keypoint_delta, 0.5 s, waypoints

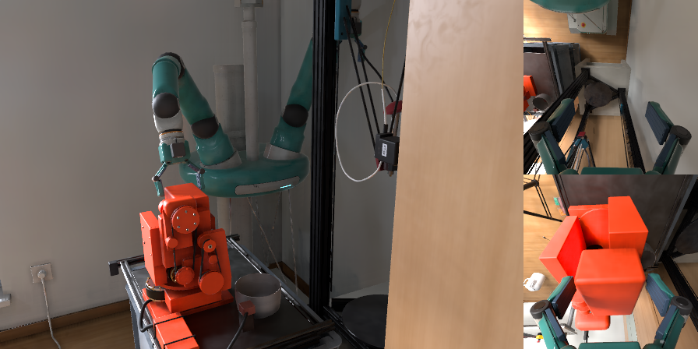R -215 389 1112, 17 93 -33, 89 0 45, 96. L 284 92 1550, 0 100 0, 90 0 43, 96. Camera 1335, -1 29 96, 100 2 0

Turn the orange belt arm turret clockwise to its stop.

R503514496500499498500500498 L500500500
